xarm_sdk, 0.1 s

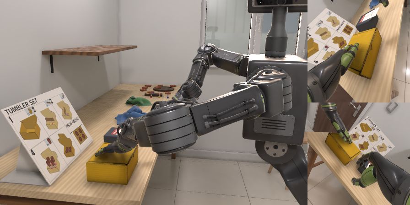R 436 -66 123, 23 9 -97, 83 50 24, 49, tips 15 16 125, 23 80 126, 6 80 125, -10 40 66, -21 39 60. L 495 164 49, 8 -6 -100, -81 58 -10, 31, tips 56 -104 74, 27 -144 96, 3 -156 99, -18 -145 96, -40 -123 85. Base. Camera 102 972 507, 31 -92 -24, -95 -32 1
right.set_servo_cartesian([435.9, -66.2, 122.6, 165.9, 2.4, 120.5])
right.set_gripper_position(433)
right.move_thumb(15.2, 16.2, 124.8)
right.move_index(23.3, 80.0, 125.8)
right.move_middle(6.5, 80.0, 125.4)
right.move_ring(-9.7, 39.8, 66.5)
right.move_little(-21.0, 39.0, 59.6)
left.set_servo_cartesian([495.1, 163.9, 48.6, -174.3, -0.3, -125.7])
left.set_gripper_position(278)
left.move_thumb(55.8, -103.9, 74.1)
left.move_index(27.0, -144.5, 95.5)
left.move_middle(3.2, -156.1, 98.6)
left.move_ring(-17.9, -145.3, 96.4)
left.move_little(-40.1, -123.0, 85.4)
base.move(0.0, 0.0, 0.0)

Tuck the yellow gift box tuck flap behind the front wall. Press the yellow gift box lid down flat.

right.set_servo_cartesian([457.2, -81.5, 127.5, 158.0, 2.5, 115.6])
right.set_gripper_position(284)
right.move_thumb(15.2, 23.1, 124.8)
right.move_index(23.3, 69.9, 125.8)
right.move_middle(6.5, 69.9, 125.4)
right.move_ring(-9.8, 39.7, 66.7)
right.move_little(-21.6, 39.1, 60.1)
left.set_servo_cartesian([492.9, 166.8, 36.8, -175.8, 0.2, -126.5])
left.set_gripper_position(142)
left.move_thumb(55.8, -103.5, 74.2)
left.move_index(27.0, -141.8, 98.7)
left.move_middle(5.7, -145.0, 110.8)
left.move_ring(-17.8, -144.4, 97.4)
left.move_little(-40.0, -122.1, 86.2)
base.move(0.0, -0.2, 0.0)
